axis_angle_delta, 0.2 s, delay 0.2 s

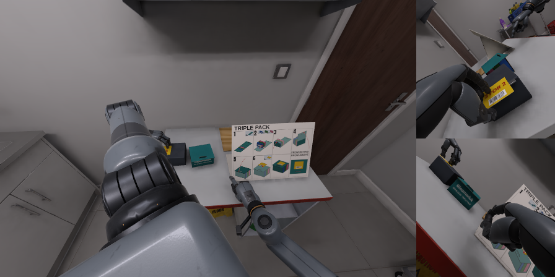R 385 256 50, 27 45 -85, 20 83 51, 0, tips 36 77 95, 29 110 120, 6 40 65, -13 37 59. L 189 686 83, 32 -19 -93, -81 45 -38, 32, tips 17 -21 123, 25 -69 125, 6 -70 124, -13 -40 67. Base. Head 57 43. Camera 95 69 673, 40 61 -68, 84 -55 0

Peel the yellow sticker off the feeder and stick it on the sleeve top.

right position: 0.0 0.0 0.0; thumb: 0.0 0.0 0.0; index: 0.0 0.0 0.0; middle: 0.0 0.0 0.0; ring: 0.0 0.0 0.0
left position: 0.2 -0.1 0.2; rotation: 0.44 0.90 -0.01 3.9; gripper: 1.8; thumb: 0.0 -0.6 0.0; index: -0.1 1.0 -0.1; middle: 0.0 0.8 0.0; ring: 0.0 0.0 0.0
base: 0.0 0.0 0.0
